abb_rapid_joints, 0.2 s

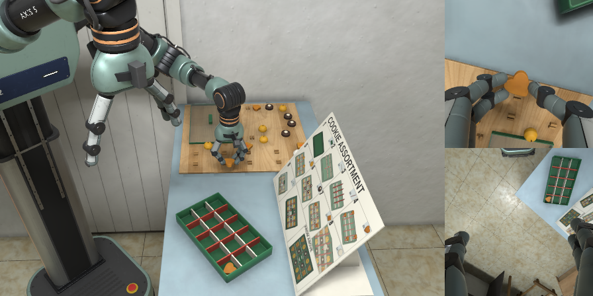R joints 110 -21 6 7 -115 -67, 623 -11 1379, 0 0 -100, 0 100 0, 126, tips 0 -75 146, 12 74 147, -12 74 147. L joints -5 45 103 45 -95 68, 400 435 923, 0 0 -100, -52 -86 0, 25, tips 0 20 145, 12 -22 147, -12 -20 146. Torso joints 831. Base. Camera 1062 -258 1741, -55 55 -63, 71 70 0
T_ROB_R: MoveAbsJ [109.7,-20.6,6.5,7.4,-114.8,-67.4], vmax, fine, tool0;
T_ROB_R: g_MoveTo 126.1;
T_ROB_R: Set_thumb [0.0,-74.9,145.6];
T_ROB_R: Set_index [11.5,73.6,146.7];
T_ROB_R: Set_middle [-11.5,73.6,146.7];
T_ROB_L: MoveAbsJ [-4.6,45.0,103.5,44.9,-94.8,68.3], vmax, fine, tool0;
T_ROB_L: g_MoveTo 24.5;
T_ROB_L: Set_thumb [0.0,20.3,145.3];
T_ROB_L: Set_index [11.5,-22.4,146.6];
T_ROB_L: Set_middle [-11.5,-20.2,146.1];
Set_torso [831.2];
Set_base [0.0,0.0,0.0];

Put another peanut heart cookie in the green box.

T_ROB_R: MoveAbsJ [109.7,-20.6,6.4,7.5,-114.8,-67.4], vmax, fine, tool0;
T_ROB_L: MoveAbsJ [-0.1,32.1,106.1,33.0,-103.4,85.0], vmax, fine, tool0;
T_ROB_L: g_MoveTo 9.8;
T_ROB_L: Set_thumb [0.0,17.0,144.7];
T_ROB_L: Set_index [11.5,-19.0,145.8];
T_ROB_L: Set_middle [-11.5,-18.6,145.5];
